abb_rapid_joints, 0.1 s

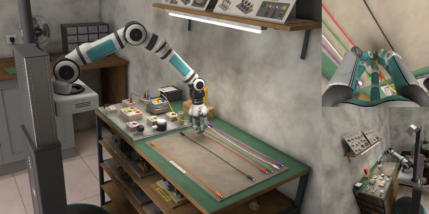R joints 22 56 79 -14 40 -107, 649 -283 54, 3 -18 -98, -9 98 -18, 6, tips 0 -13 142, 10 -3 146, 7 8 144, -7 7 145, -10 -4 146. Torso joints 750. Base. Camera -353 -1459 817, 50 78 -38, 85 -53 2
MoveAbsJ [22.3,56.0,79.1,-13.9,40.3,-107.5], vmax, fine, tool0;
g_MoveTo 5.8;
Set_thumb [0.0,-12.6,141.7];
Set_index [10.3,-3.4,146.0];
Set_middle [6.7,7.6,144.2];
Set_ring [-6.8,7.2,144.6];
Set_little [-10.3,-3.7,146.2];
Set_torso [750.0];
Set_base [0.0,0.0,0.0];

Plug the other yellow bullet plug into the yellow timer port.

MoveAbsJ [22.3,54.7,79.5,-13.6,41.3,-107.9], vmax, fine, tool0;
g_MoveTo 31.3;
Set_thumb [0.0,9.3,124.8];
Set_index [-30.8,10.5,101.1];
Set_middle [-17.9,-24.7,104.2];
Set_ring [18.9,-25.1,102.6];
Set_little [31.6,11.1,100.2];
